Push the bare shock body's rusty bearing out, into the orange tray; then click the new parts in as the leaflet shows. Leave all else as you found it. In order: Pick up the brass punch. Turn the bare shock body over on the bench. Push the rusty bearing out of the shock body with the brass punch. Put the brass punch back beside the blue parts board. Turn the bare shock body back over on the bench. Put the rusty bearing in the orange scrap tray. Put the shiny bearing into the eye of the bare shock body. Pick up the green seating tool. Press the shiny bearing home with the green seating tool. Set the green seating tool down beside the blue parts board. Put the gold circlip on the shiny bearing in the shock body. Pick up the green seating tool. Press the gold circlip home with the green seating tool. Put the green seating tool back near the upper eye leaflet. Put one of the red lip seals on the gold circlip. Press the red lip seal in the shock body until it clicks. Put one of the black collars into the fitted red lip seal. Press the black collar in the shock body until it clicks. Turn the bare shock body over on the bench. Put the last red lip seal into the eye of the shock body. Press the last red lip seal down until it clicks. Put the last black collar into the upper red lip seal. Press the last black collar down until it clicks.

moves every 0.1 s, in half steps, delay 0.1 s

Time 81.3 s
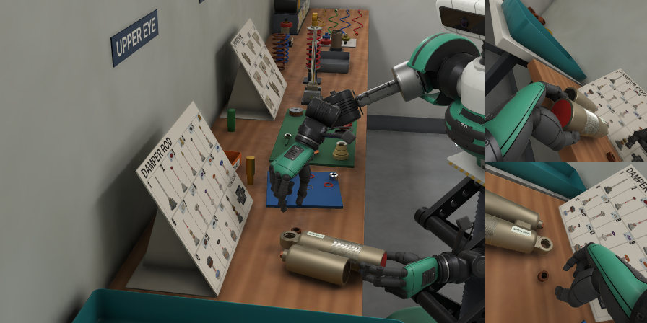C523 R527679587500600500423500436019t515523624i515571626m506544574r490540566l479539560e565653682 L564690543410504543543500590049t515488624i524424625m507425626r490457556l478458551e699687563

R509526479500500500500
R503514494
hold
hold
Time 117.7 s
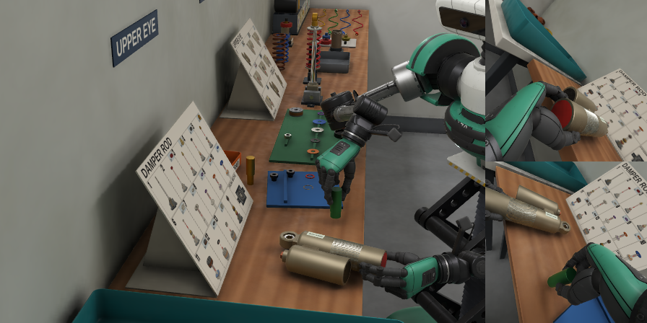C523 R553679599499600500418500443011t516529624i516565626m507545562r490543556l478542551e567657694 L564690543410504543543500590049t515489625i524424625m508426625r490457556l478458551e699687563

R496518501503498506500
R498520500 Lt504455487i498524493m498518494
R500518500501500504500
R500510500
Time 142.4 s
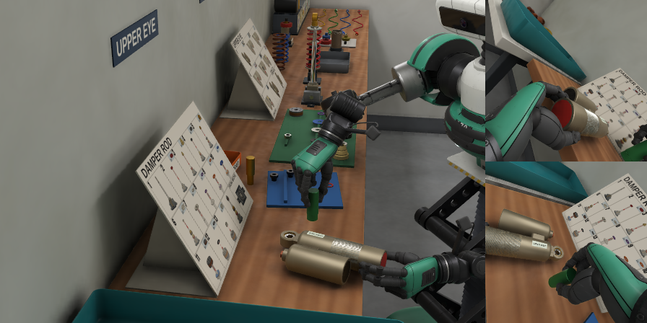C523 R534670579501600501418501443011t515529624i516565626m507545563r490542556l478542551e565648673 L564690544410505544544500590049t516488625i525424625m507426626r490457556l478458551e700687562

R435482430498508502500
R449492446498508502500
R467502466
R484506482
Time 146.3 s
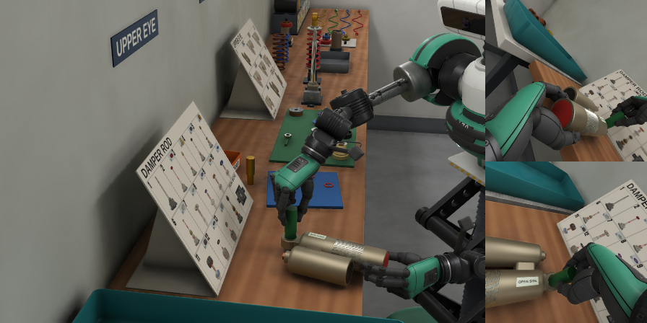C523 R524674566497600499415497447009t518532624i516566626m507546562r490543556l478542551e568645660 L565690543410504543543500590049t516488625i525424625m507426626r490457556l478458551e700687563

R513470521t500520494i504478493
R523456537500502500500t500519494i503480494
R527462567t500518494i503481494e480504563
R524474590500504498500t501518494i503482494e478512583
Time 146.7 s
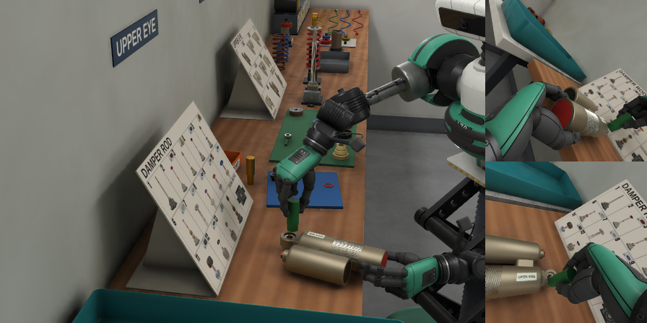C523 R527668572497600501415498448010t516530624i515566626m507546562r490543556l478542551e565644667 L564690543410504543543500590049t516488625i525424625m507426626r490457556l478458551e700687563

R512486607t501517494e482516597
R499492615500504498500t501517495i503482495e489518602
R485496619500504498500i503483495
R481500621502504498500t501517495
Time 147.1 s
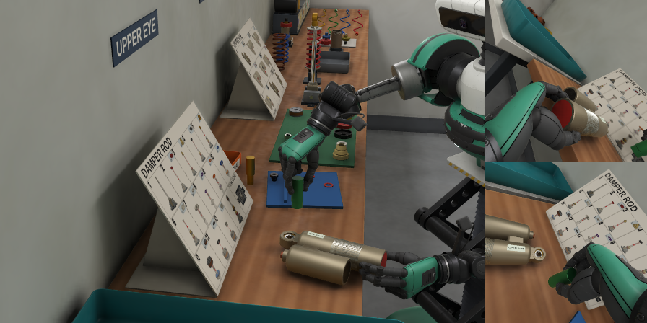C523 R528665593497600500413498450011t516530624i515566626m507546562r490543556l478542551e563648687 L564690544410505543544500590049t516488625i525424625m507426626r490457556l478458551e700687562

R477500622502504498500
R477498622t501516495
R477498622500504500500i502484495e524496606
R477500620500504500500e530490605
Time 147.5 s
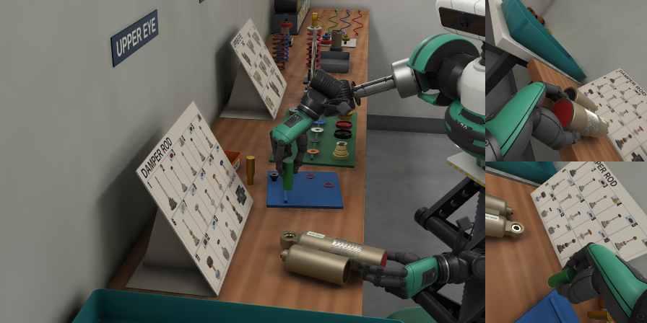C523 R524665617498600500412499452011t516530624i516566626m507546562r490543556l478542551e566650708 L564690544410505544544500590049t516488625i525424625m507426626r490457556l478458551e700687562

R477500620500504500500
R479500620502504498500
R479498620502504498500
R477500620 Lt503455487
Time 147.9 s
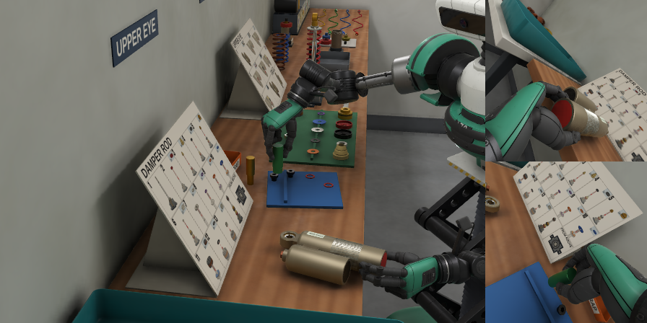C523 R520665638498600500411498454011t516530624i516566626m507546562r490543556l478542551e571648723 L564690544410505544544500590049t516488625i525424625m507426626r490457556l478458551e700687562

R475504620500504500500
R473506618500504500500
R471508617500504500500
R469508617502504500500
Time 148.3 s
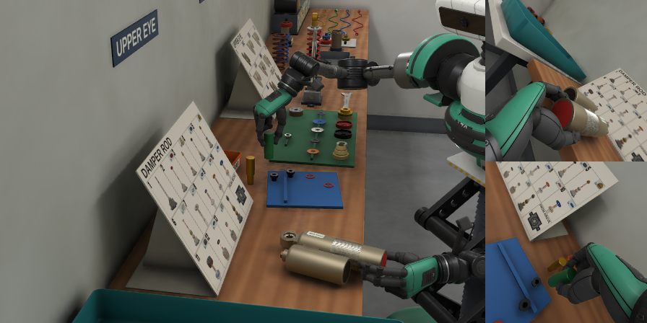C523 R515666662499600500410499457011t516530624i516566626m507546562r490543556l478542551e582642740 L564690544410505544544500590049t516488625i525424625m507426626r490457556l478458551e700687562

R469510617502504500500t502517495
R469512617500504500500
R469512617500504500500
R469512617500504500500
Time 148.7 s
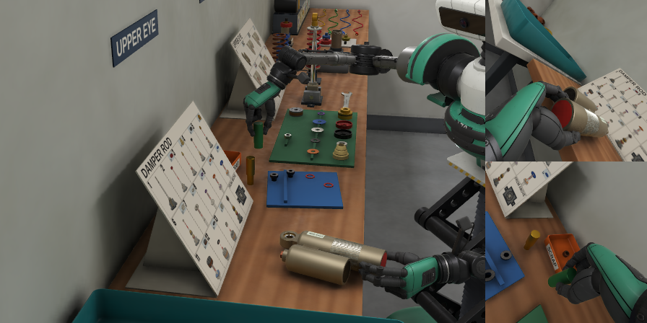C523 R507669688499600500409499459011t516530624i516566626m507546562r490543556l478542551e595631753 L564690544410505544544500590049t516488625i525424625m507426626r490457556l478458551e700687562

R469510617500504500500
R469510617500504500500
R469512617500504500500
R470512615502504500500
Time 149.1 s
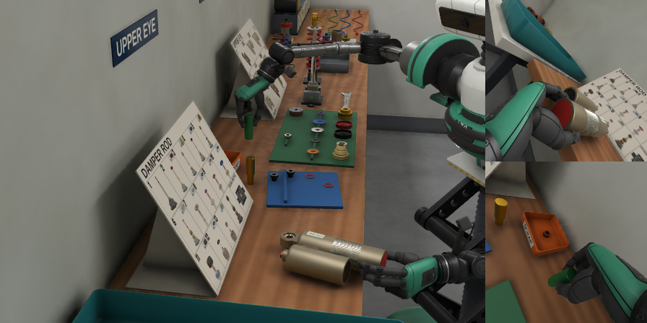C523 R501671709499600500408499461011t517530624i516566626m507546562r490543556l478542551e599626755 L564690544410505544544500590049t516488625i525424625m507426626r490457556l478458551e700687562

R470512615502506500500
R470512615
R470514615500504498500
R470514611500504500500
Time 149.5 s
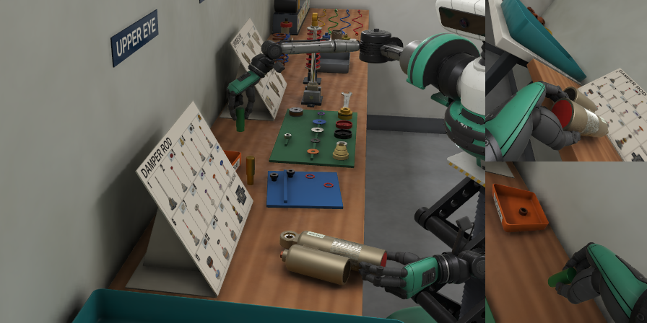C523 R495673732499600500407499464011t517530624i516566626m507546562r490543556l478542551e600626755 L564690544410505544544500590049t516488625i525424625m507426626r490457556l478458551e700687562

R475518592e472528483
R481518569502502500500e471522481
R489516542
R495512521
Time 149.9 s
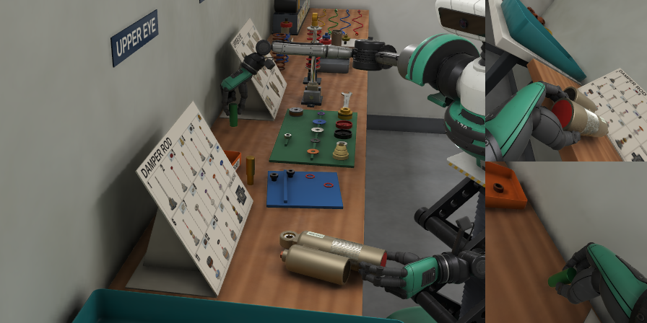C523 R489677752500600500406500466011t517530624i516566626m507546562r490543556l478542551e593633751 L564690544410505543544500590049t516488625i525424625m507426626r490457556l478458551e700687562

R499506506
R500502500
hold
hold
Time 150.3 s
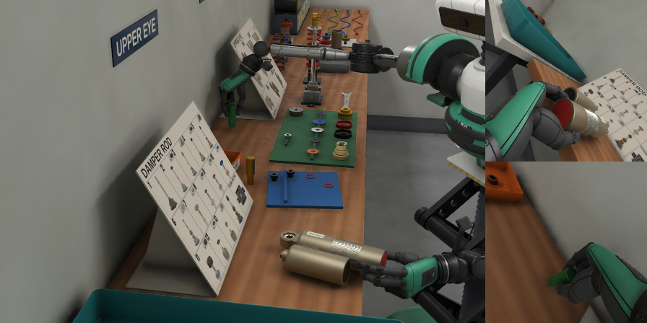C523 R488678754500600500406500466011t517530624i516566626m507546562r490543556l478542551e593633751 L564690544410505543544500590049t516488625i525424625m507426626r490457556l478458551e699687562

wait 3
R500496498
hold
hold
Rt503517495
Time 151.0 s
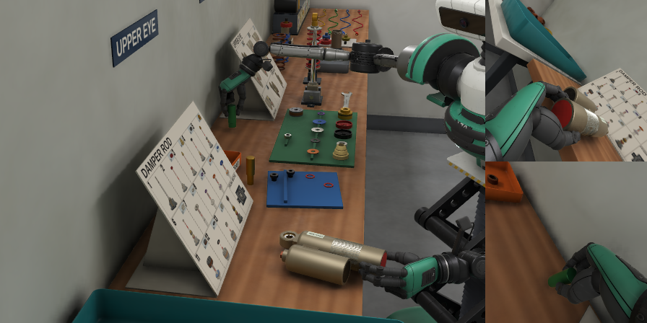C523 R488678754500600500406500466011t517530624i516566626m507546562r490543556l478542551e593633751 L564690544410505543544500590049t516488625i525424625m507426626r490457556l478458551e700687562

hold
hold
R500502500
R500506500502500502500
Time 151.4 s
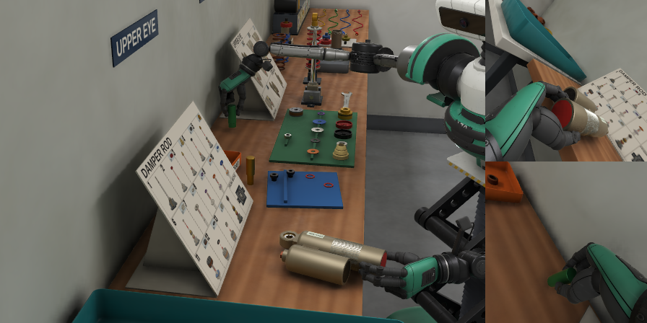C523 R488678754500600500406500466011t518530624i516566626m507546562r490543556l478542551e593633751 L564690544410505543544500590049t516488625i525424625m507426626r490457556l478458551e699687562

R500512500504500503500
R500514500505500505500
R500514500
R500512500502500502500
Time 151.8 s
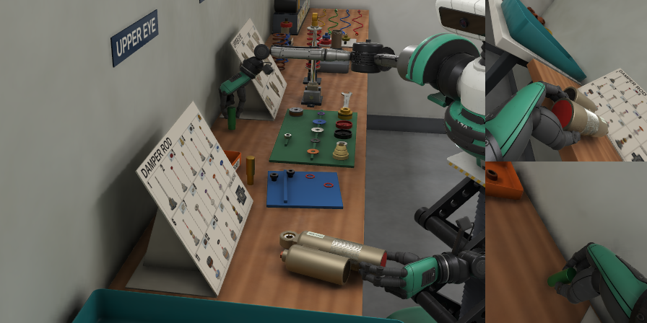C523 R488681754498600502406499466010t518530624i516566626m507546562r490543556l478542551e594633751 L564690544410505543544500590049t516488625i525424625m507426626r490457556l478458551e699687562

R500510500
Rt500517494
R500504500
hold
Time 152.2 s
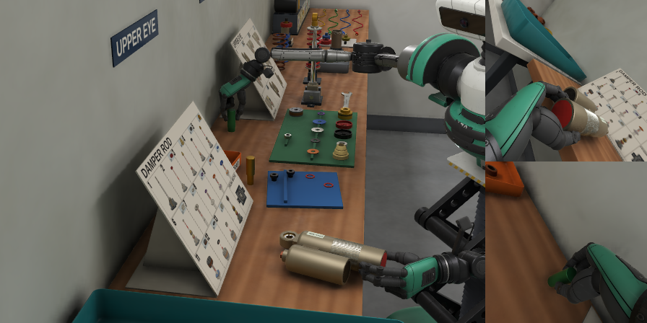C523 R488682754497600503406498466010t518530624i516566626m507546562r490543556l478542551e594633752 L564690544410504543544500590049t516488625i525424625m507426626r490457556l478458551e699687563

hold
R500500500
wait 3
R500498500
hold
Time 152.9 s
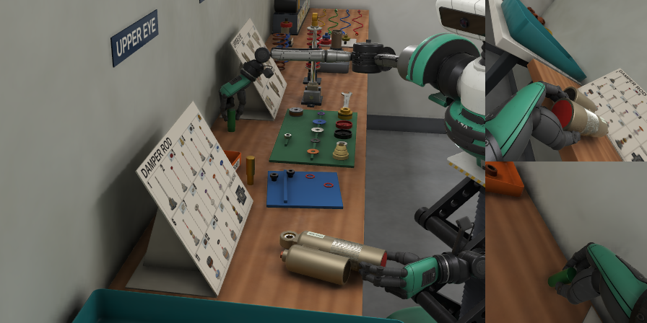C523 R488682754497600503406498466010t518530624i516566626m507546562r490543556l478542551e594633751 L564690544410504543544500590049t516488625i525424625m507426626r490457556l478458551e699687563

hold
hold
Rt500516495i501485496
Rt500508498i501493498
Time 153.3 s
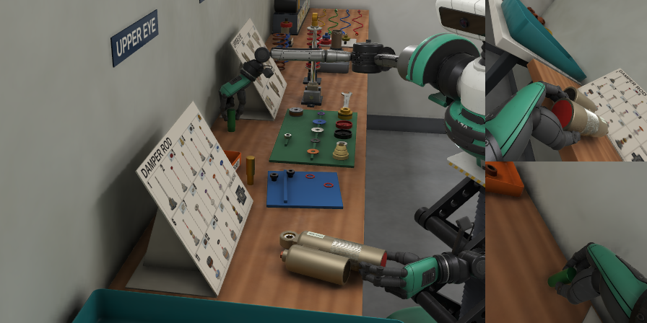C523 R488682754497600503406498466010t517530624i515566626m507546562r490543556l478542551e594633751 L564690544410505543543500590049t516488625i525424625m507426626r490457556l478458551e700687562

Rt500499500i501500500
Ri501501500
Rt500498500i500501500
Rt500498500i500502500
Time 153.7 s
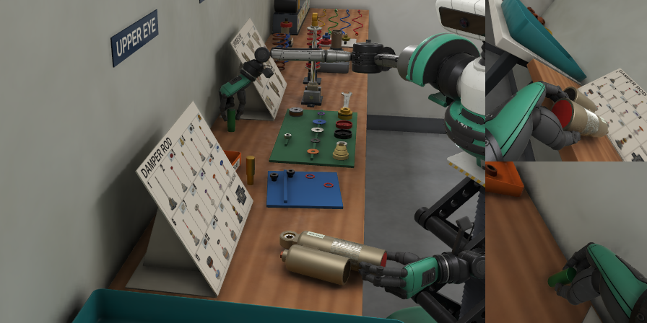C523 R488682754497600503406498466014t517527624i515568626m507546562r490543556l478542551e594633751 L564690544410505543543500590049t516488625i525424625m507426626r490457556l478458551e699687563

Rt500497500i500503500
Rt499495500i500504500m500499505r500500503l500500502
Ri500502500m500498507r500498506l501498505
Rt498497500m500499508r500499503l500499503
Rm500499507r500498505l501498505
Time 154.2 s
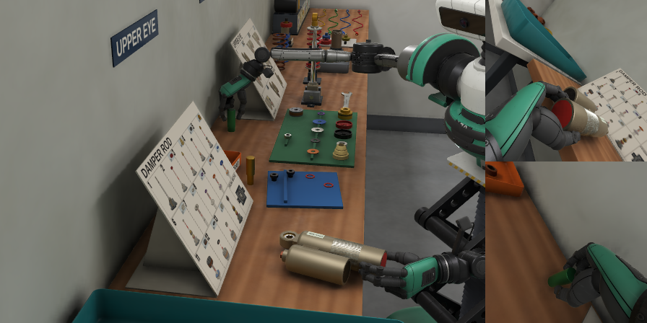C523 R488682754497600503406498466020t516523624i516572626m507544569r490542561l479541555e594633751 L564690544410505543543500590049t516488625i525424625m507426626r490457556l478458551e699687563

R500496500r500499504l500499504
R500492500m499500503r500499504l500498503
R500480500m499500502l500500502
R502462500r500500502
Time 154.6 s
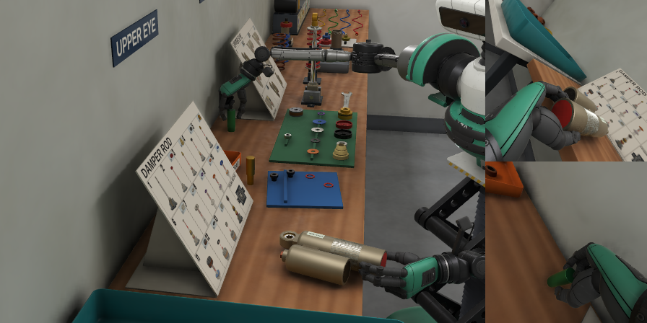C523 R488681754497600503406498466020t515522624i516572626m506543573r490541565l478539559e594633751 L564690544410505543543500590049t516488625i525424625m507426626r490457556l478458551e699687563

R502448500
R502444498
R500454498
R500468498
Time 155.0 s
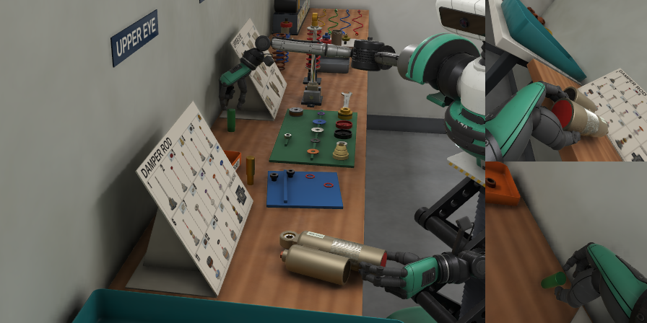C523 R488671754497600503406498466020t515522624i516572626m506543574r490541566l479539560e594631752 L564690544410504543543500590049t516488625i525424625m507426626r490457556l478458551e699687563

R500482500
hold
hold
hold
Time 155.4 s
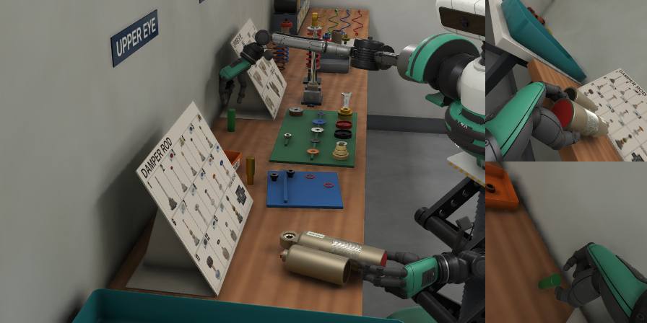C523 R488668754497600503406498466020t515522624i516572626m506543574r490541566l479539560e593631751 L564690544410505543543500590049t516488625i525424625m507426626r490457556l478458551e699687563

Ri499500500
Rt500495501i499506501
Rt499485502i499517501
Rt500474500i500527499
Rt500472498i500526497
Rt501480497i501517497
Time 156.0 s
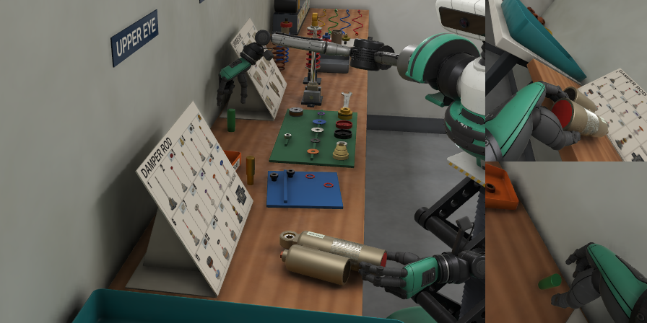C523 R488668754497600503406498466058t515498625i515599626m506543574r490541566l479539560e593631751 L564690544410505543543500590049t516488625i525424625m507426626r490457556l478458551e699687563

Rt500490498
hold
hold
R506500487500498500500t500507501i500497501
R515500474500494500500t500511501i499491501
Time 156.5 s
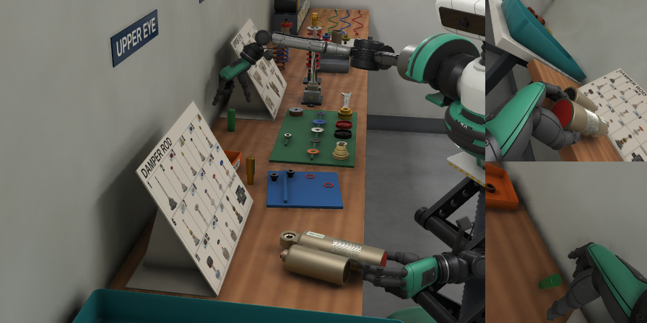C523 R488669753497600503406498466069t515490624i516604624m506543574r490541566l479539560e594631752 L564690544410505543543500590049t516488625i525424625m507426626r490457556l478458551e699687563

R530502452500486500500t500512501i499488501
R542504432500480500500t500510498i500490500
R553508413500476500500t500511492i500495498
R558510402498474500500t500513484i500493490
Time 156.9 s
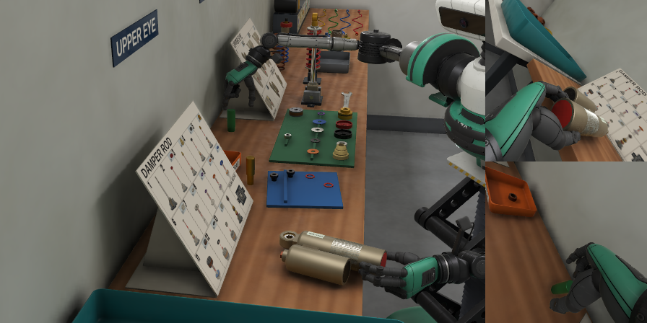C523 R495670743497600504410499457048t515504624i515590626m506543574r490541566l479539560e599626755 L564690544410505543543500590049t516488625i525424625m507426626r490457556l478458551e699687563

R564510397498472498500t501510485i501489483
R563512395498470498500t501509490i501490484
R561510395498470498500t500504496i501491491
R561510395498470498500t500504498i500497497
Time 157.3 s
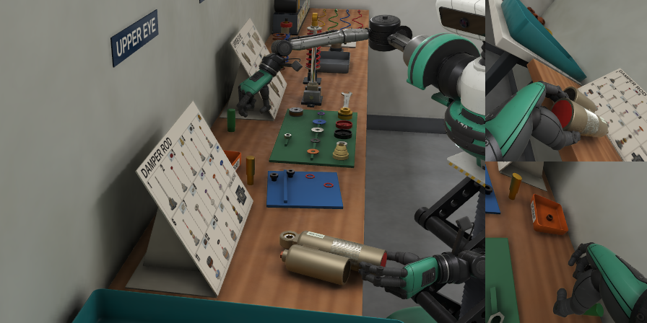C523 R509673720497600502421499438026t516518607i516577608m506543574r490541566l479539560e608614758 L564690544410504543543500590049t516488625i525424625m507426626r490457556l478458551e699687563

R561510395500470498500t501504499i501496499
R561512395500470498500t500501500i500499500
R561512395498472498500t500503499i500496499m500500498r500500498l500500498 Li496525493m500517494
R561510395498472498500t500502500i500498500m501500500r500499500l500499500
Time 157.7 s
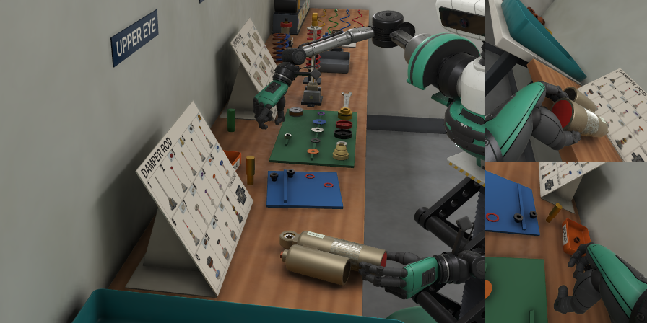C523 R522675700498600502435500424022t516521606i517573607m506543574r490541566l479540559e609612758 L564690544410504543543500590049t516488625i524424625m507426626r490457556l478458551e699687563

R561510395498472498500t500501500i500498500
R561512395498472498500t500499501m500500501r500500501l500500501
R561512395498470498500t500501500i500499500
R562512397500470498500t501505499i501495499m500500498r500501498l500501498
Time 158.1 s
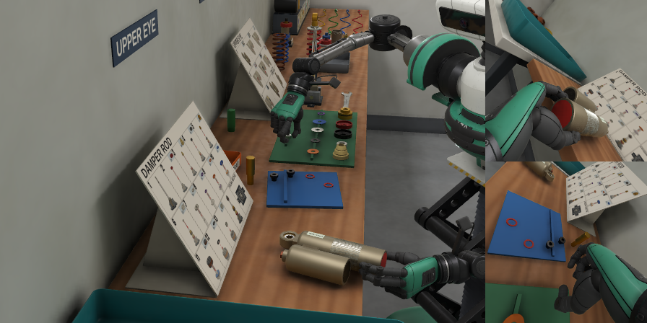C523 R534678679498600500452500412020t516522607i517571607m506543574r490540566l478539560e605617757 L564690544410504543543500590049t516488625i524424625m508426626r490457556l478458551e699687563

R562510397500472498500t500501500i500500501m500501500r499500500l501500500
R561512395500472498500t500499500
R560512398498472498500m500500501r500500501
R556514402498474498500i500501500e451576464
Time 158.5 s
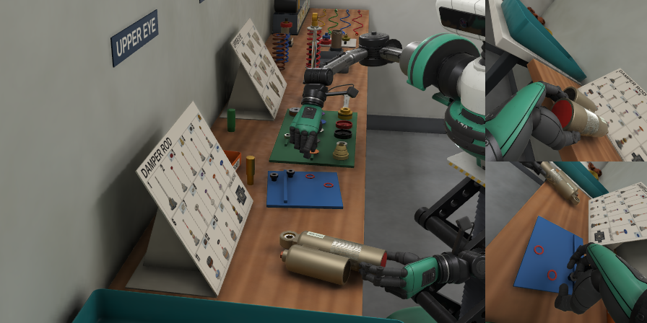C523 R547680659500600500470500405019t517523606i517571608m506544574r490540566l479539560e596632753 L564690544410505543543500590049t516488625i524424625m508426626r490457556l478458551e699687563

R546518421498480498500
R535522441500484500500
R522522467500490500500
R510516485
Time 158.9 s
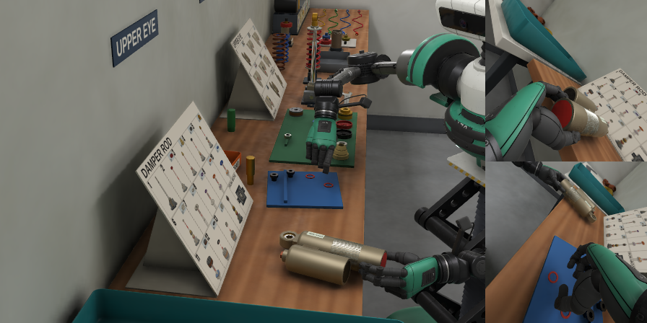C523 R554684647500600500481500402019t517523606i517571608m506543574r490540566l479539560e591641748 L564690544410504543543500590049t516488625i524424625m508426626r490457556l478458551e699687563

hold
hold
R500500500
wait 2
R500504500
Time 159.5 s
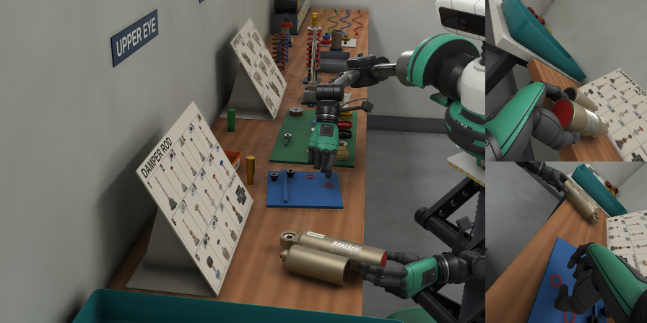C523 R555685646500600500482500402019t517523606i517571608m506543574r490540566l479539560e590643747 L564690544410504543543500590049t516488625i524424625m508426626r490457556l478458551e700687562

R500510500
R500518500502500500500
R500526500
R500530500
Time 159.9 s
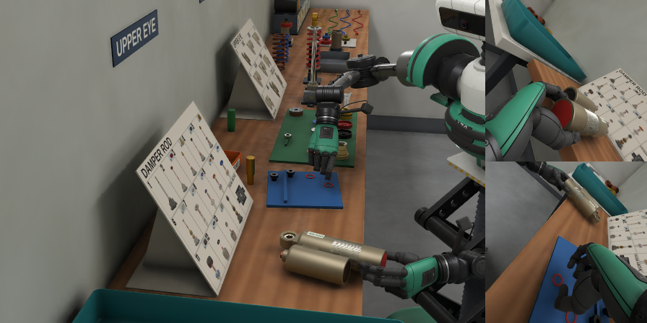C523 R555688646500600500482500402019t517523606i517571608m506543574r490540566l479539560e590644747 L564690544410504543543500590049t516488625i524424625m508426626r490457556l478458551e700687562

R500530500
R500524500
R500518500
R502510500
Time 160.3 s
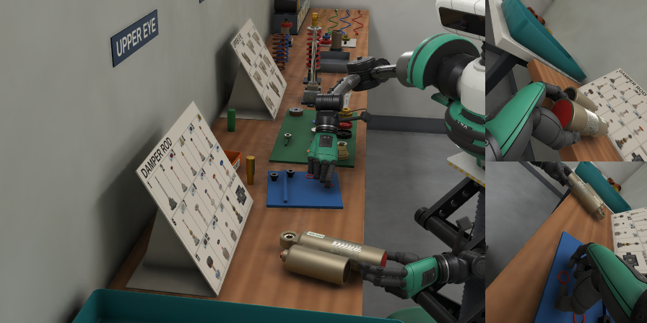C523 R555693646500600500482500402019t517523606i517571608m506543574r490540566l479539560e591645746 L564690544410504543543500590049t516488625i524424625m508426626r490457556l478458551e700687562

R502506500
hold
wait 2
Rt501505500i500496500
hold
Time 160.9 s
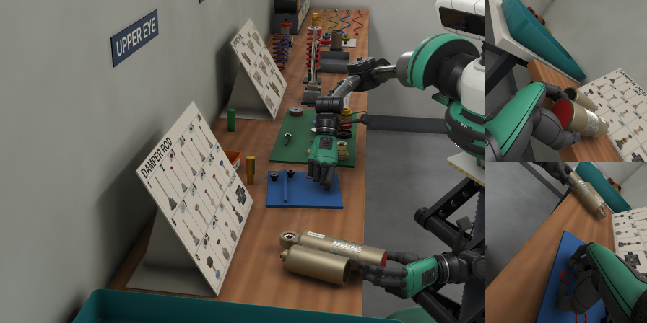C523 R555694646500600500482500402019t517523606i517571607m506543574r490540566l479539560e591645746 L564690544410504543543500590049t516488625i524424625m508426626r490457556l478458551e699687563

Ri501496500
Ri500496501
Ri500496501
R500504500t500502500i500496500
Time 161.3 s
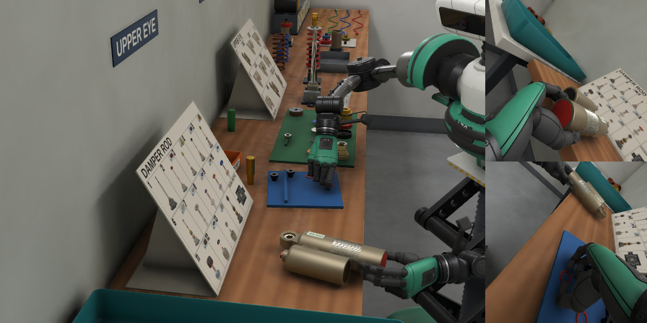C523 R555694646500600500482500402012t517528606i517566607m506543574r490540566l479539560e591645746 L564690544410504543543500590049t516488625i524424625m508426626r490457556l478458551e699687563

R500504502t500503500i500496500
Rt500503500
Rt500499500i500499500
Rt500502499i500497499m500500498r500500498l500500498
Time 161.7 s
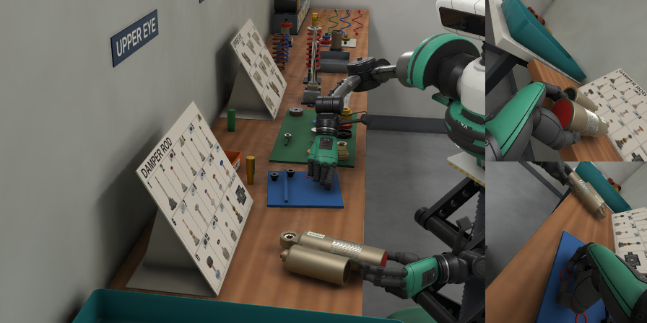C523 R555694646500600500482500402010t517529607i518565608m506543574r490540566l479539560e591645746 L564690543410504543543500590049t516488625i524424625m508426626r490457556l478458551e699687563

Rm500500497r500500497l500500497
Rt500503499i500496499m500500497
Ri501496499m500500497r500500497l501500497
Rm500500497r500500497
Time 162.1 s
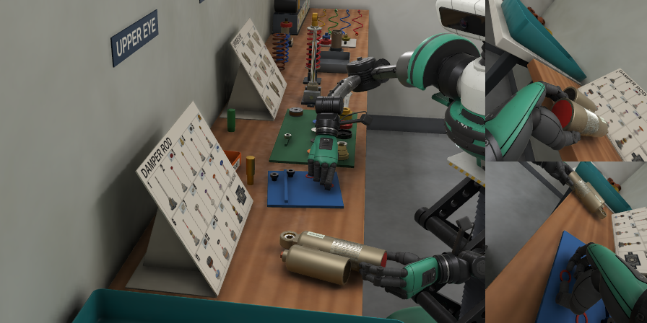C523 R555694646500600500482500402010t517529606i518565607m506543570r490540563l479539556e591645746 L564690543410504543543500590049t516488625i524424625m508426626r490457556l478458551e699687563

Rm500500497l501501498
R500500500t500503499m500500497r500500497l500501498
R500498500
R500496502m500500497r500501498l500501498
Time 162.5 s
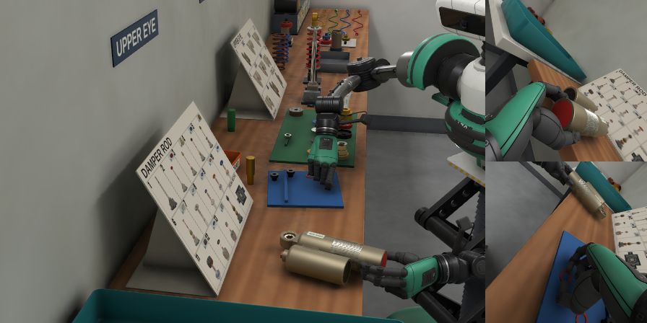C523 R555694646500600500482500402010t517529606i518564607m506543567r491540559l479540554e591645746 L564690544410504543543500590049t516488625i524424625m508426626r490457556l478458551e700687562

R500488502
R500480500
R497474492m500501499r499501499
R494472483
